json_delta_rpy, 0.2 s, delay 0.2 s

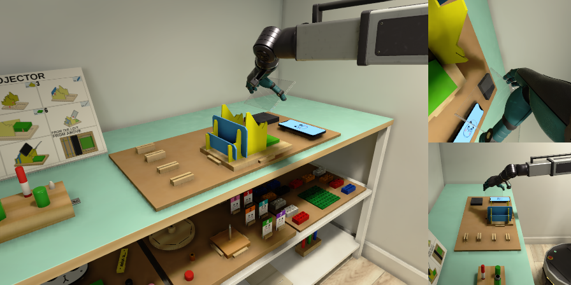R 674 -327 925, -26 -56 -79, 91 -41 -1, 93, tips 14 -21 117, 21 116 112, 4 116 116, -12 116 113, -29 106 95. Base. Camera 351 541 1147, 48 -78 -39, -86 -51 -3

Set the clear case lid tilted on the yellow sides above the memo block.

{"arm": {"position": {"x": -2.7, "y": 18.5, "z": -3.5}, "rotation": {"roll": -2.4, "pitch": 0.8, "yaw": 0.2}}}
